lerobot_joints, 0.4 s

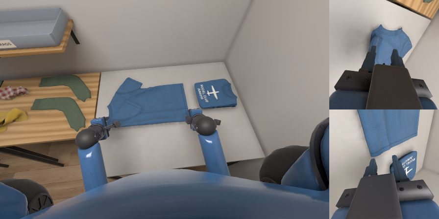R joints -8 -21 132 -5 -74 -82, 427 -184 872, 61 0 -79, 79 1 61, 40. L joints 9 -21 132 6 -73 85, 431 251 873, 63 0 -78, 78 7 63, 40. Torso joints 655. Base. Camera 94 -7 1563, 48 -5 -87, -11 -99 0
{"right_j1.pos": -8.3, "right_j2.pos": -21.0, "right_j3.pos": 132.4, "right_j4.pos": -5.2, "right_j5.pos": -74.4, "right_j6.pos": -82.3, "right_grip.pos": 43, "left_j1.pos": 9.5, "left_j2.pos": -21.0, "left_j3.pos": 132.1, "left_j4.pos": 6.3, "left_j5.pos": -72.8, "left_j6.pos": 84.8, "left_grip.pos": 42, "t1.pos": 655.2, "forward.pos": 0.0, "left.pos": 0.0, "turn_left.pos": 0.0}

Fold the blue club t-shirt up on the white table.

{"right_j1.pos": -7.0, "right_j2.pos": -10.3, "right_j3.pos": 127.5, "right_j4.pos": -3.8, "right_j5.pos": -85.7, "right_j6.pos": -84.3, "right_grip.pos": 43, "left_j1.pos": 5.1, "left_j2.pos": -10.0, "left_j3.pos": 126.2, "left_j4.pos": 3.9, "left_j5.pos": -81.1, "left_j6.pos": 97.7, "left_grip.pos": 42, "t1.pos": 655.2, "forward.pos": 0.0, "left.pos": 0.2, "turn_left.pos": 0.0}
